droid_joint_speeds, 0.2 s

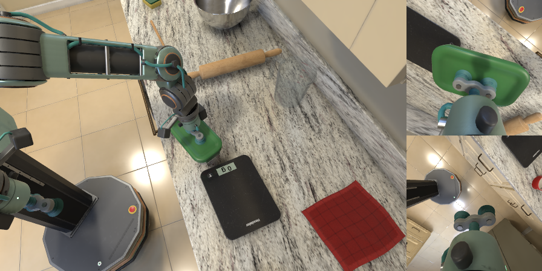R joints 139 6 69 101 57 -41 88, 448 25 315, 5 12 -99, 97 23 8, 40. L joints 121 -13 -45 99 -48 -16 70, 566 365 112, 15 0 -99, -88 45 -14, 0. Torso joints 767. Camera 793 58 748, -28 43 -86, 89 44 -8

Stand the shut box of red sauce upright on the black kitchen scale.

[0.01, -0.02, 0.01, -0.01, 0.00, 0.00, 0.01, 0.00, -0.15, 0.08, 0.27, -0.79, 0.13, -0.38, 0.54, 1.00, 0.000]
